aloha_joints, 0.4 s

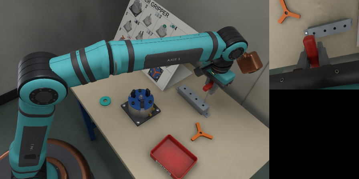R joints 11 17 77 0 85 -20, 822 -144 146, 0 0 -100, -16 99 0, 17. Camera 324 -507 840, 27 55 -79, 90 -44 0
[0.187, 0.303, 1.350, 0.002, 1.483, -0.345, 0.15]

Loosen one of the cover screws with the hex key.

[0.176, 0.227, 1.358, 0.004, 1.551, 0.189, 0.00]
